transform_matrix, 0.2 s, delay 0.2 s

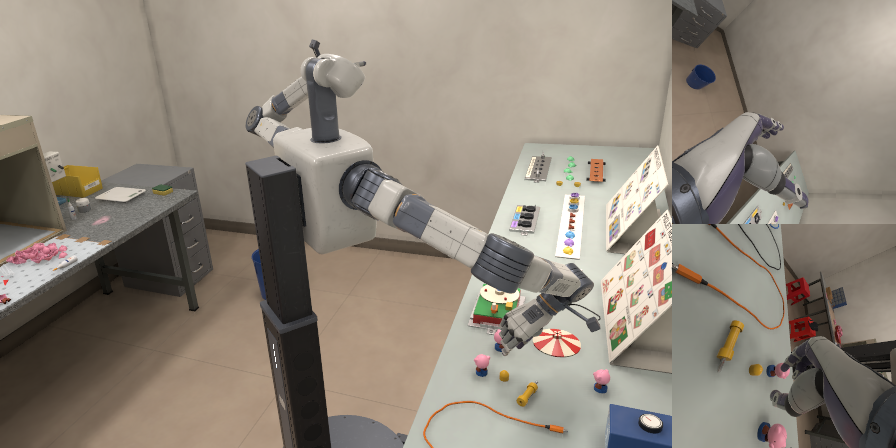R 315 -432 85, -6 41 -91, -100 -7 3, 19, tips 15 23 124, 15 71 125, 6 43 74, -10 40 66, -22 39 60. L 377 445 661, 99 10 3, 8 -93 36, 96, tips 15 12 123, 21 -106 124, 4 -106 125, -13 -107 122, -28 -104 102. Base. Camera -532 -1302 990, 37 83 -42, 89 -44 -8
right matrix: 0.055 -0.997 -0.060 0.315 -0.908 -0.075 0.411 -0.432 -0.414 0.032 -0.910 0.085; gripper: 0.019; thumb: 0.015 0.023 0.124; index: 0.015 0.071 0.125; middle: 0.006 0.043 0.074; ring: -0.010 0.040 0.066; little: -0.022 0.039 0.060
left matrix: -0.064 0.078 0.995 0.377 0.356 -0.930 0.096 0.445 0.932 0.360 0.032 0.661; gripper: 0.096; thumb: 0.015 0.012 0.123; index: 0.021 -0.106 0.124; middle: 0.004 -0.106 0.125; ring: -0.013 -0.107 0.122; little: -0.028 -0.104 0.102
base: 0.000 0.000 0.000

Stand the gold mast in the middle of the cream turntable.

right matrix: 0.513 -0.783 -0.352 0.322 -0.673 -0.621 0.401 -0.452 -0.533 0.032 -0.846 0.080; middle: 0.006 0.043 0.075; ring: -0.010 0.041 0.066; little: -0.021 0.039 0.060
left matrix: -0.065 0.078 0.995 0.376 0.356 -0.930 0.096 0.445 0.932 0.360 0.032 0.661
